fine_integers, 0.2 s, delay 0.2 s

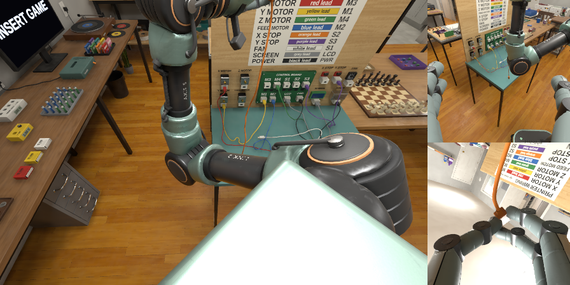R 370 -446 643, 2 -99 -12, 87 7 -48, 0, tips 0 -5 142, 12 16 149, -12 2 141. L 430 128 554, 0 -96 -29, -100 0 0, 126, tips 0 75 145, 12 -74 147, -12 -74 147. Base. Camera 109 -51 746, 45 -43 -78, -68 -73 0
37011,-44596,64260,9750,16830,-14808,0,0,-453,14220,1151,1602,14863,-1152,153,14096,43045,12822,55373,14229,-14201,10529,12610,0,7511,14546,1151,-7406,14655,-1152,-7406,14654,0,0,0

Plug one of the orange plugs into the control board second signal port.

37014,-44596,64264,9749,16832,-14809,0,0,1603,12915,1151,-1695,13113,-1152,-250,13874,43048,12831,55372,14235,-14198,10522,12610,0,7515,14544,1152,-7409,14652,-1152,-7410,14652,-7,-11,2
